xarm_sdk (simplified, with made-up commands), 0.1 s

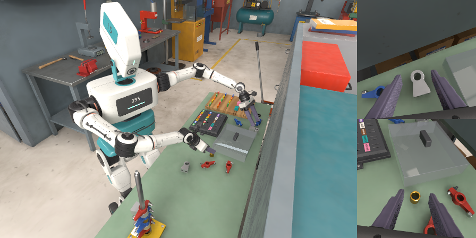R 420 284 73, 8 69 -72, 99 -12 0, 53. L 454 709 75, 58 8 -81, 14 -99 0, 62. Base. Camera 967 -444 917, -61 54 -58, 67 75 0
right.set_servo_cartesian([419.6, 283.6, 72.9, -179.8, -44.1, 83.0])
right.set_gripper_position(349)
left.set_servo_cartesian([454.1, 709.5, 74.8, -179.9, -35.8, 7.9])
left.set_gripper_position(414)
base.move(0.0, 0.0, 0.0)

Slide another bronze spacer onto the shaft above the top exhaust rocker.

right.set_servo_cartesian([419.6, 285.1, 71.9, -179.8, -44.1, 83.0])
left.set_servo_cartesian([454.1, 709.4, 75.1, -179.9, -35.8, 7.8])
